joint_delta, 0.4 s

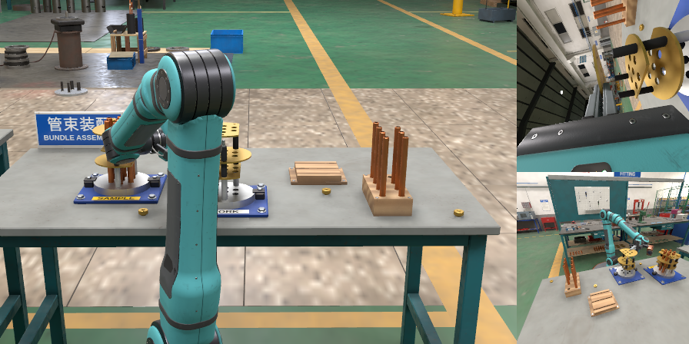R joints -7 -15 135 -91 87 30, 490 -169 208, 19 -98 -1, 0 1 -100, 4. Base. Camera -1176 277 680, 89 -32 -32, -34 -94 0

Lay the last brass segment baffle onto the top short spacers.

R502506508494501515496 B500500500
